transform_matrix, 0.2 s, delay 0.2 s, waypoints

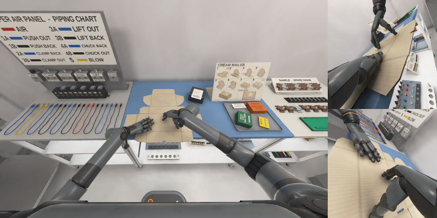R 562 -49 876, 0 4 -100, 63 78 3, 96, tips 16 -13 122, 29 106 123, 6 109 124, -18 107 121. L 516 148 818, 21 -22 -95, -65 69 -30, 31, tips 59 -103 74, 34 -144 95, 6 -156 98, -22 -146 95. Base. Head 0 49. Camera 129 0 1515, 66 0 -75, 0 -100 0
right matrix: -0.776 0.631 -0.001 0.562 0.631 0.775 0.039 -0.049 0.025 0.029 -0.999 0.876; gripper: 0.096; thumb: 0.016 -0.013 0.122; index: 0.029 0.106 0.123; middle: 0.006 0.109 0.124; ring: -0.018 0.107 0.121
left matrix: -0.727 -0.655 0.206 0.516 -0.687 0.693 -0.219 0.148 0.001 -0.300 -0.954 0.818; gripper: 0.031; thumb: 0.059 -0.103 0.074; index: 0.034 -0.144 0.095; middle: 0.006 -0.156 0.098; ring: -0.022 -0.146 0.095
base: 0.000 0.000 0.000
head: -0.001 0.849

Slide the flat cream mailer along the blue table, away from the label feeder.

right matrix: -0.770 0.638 -0.014 0.491 0.637 0.770 0.043 -0.048 0.038 0.024 -0.999 0.873; thumb: 0.017 -0.013 0.122; index: 0.029 0.106 0.124; middle: 0.006 0.107 0.125
left matrix: -0.733 -0.652 0.193 0.441 -0.680 0.705 -0.202 0.150 -0.004 -0.279 -0.960 0.812; gripper: 0.027; thumb: 0.058 -0.103 0.074; index: 0.034 -0.141 0.097; middle: 0.006 -0.151 0.103; ring: -0.022 -0.143 0.098
head: -0.003 0.849
